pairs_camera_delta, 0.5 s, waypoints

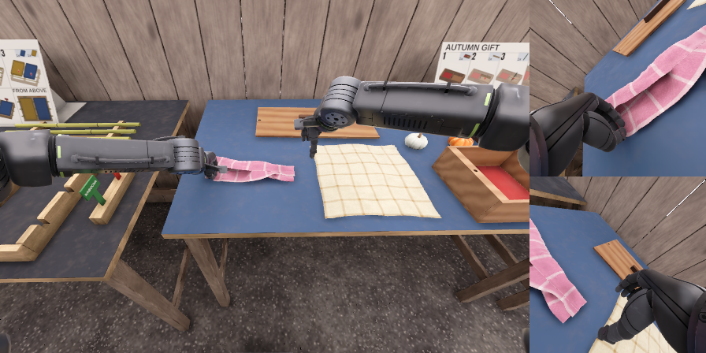R 121 -85 596, 0 69 72, -12 -72 69, 60, tips 13 3 105, 18 76 105, 3 76 105, -11 76 102, -23 77 91. L -157 -1 657, 0 65 76, -2 76 -65, 2, tips 14 -36 101, 18 -50 104, 3 -52 104, -10 -51 102, -23 -52 92. Base. Head 0 46. Camera 482, 0 -69 -72

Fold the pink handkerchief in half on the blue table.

R: position x=+0 y=+1 z=+0 rotation rx=-0.1 ry=-0.6 rz=+0.0 thumb thumb_x=+0 thumb_y=+0 thumb_z=+0 index index_x=+0 index_y=+0 index_z=+0 middle middle_x=+0 middle_y=+0 middle_z=+0 ring ring_x=+0 ring_y=+0 ring_z=+0 little little_x=+1 little_y=-1 little_z=+0 | L: position x=+0 y=+2 z=+2 rotation rx=+2.0 ry=+0.1 rz=+0.0 grip=-2 thumb thumb_x=+0 thumb_y=-6 thumb_z=-2 index index_x=-1 index_y=+6 index_z=-1 middle middle_x=+0 middle_y=+4 middle_z=+0 ring ring_x=+0 ring_y=+4 ring_z=+0 little little_x=+0 little_y=+4 little_z=+0 | head pan=-0.8 tilt=+0.2
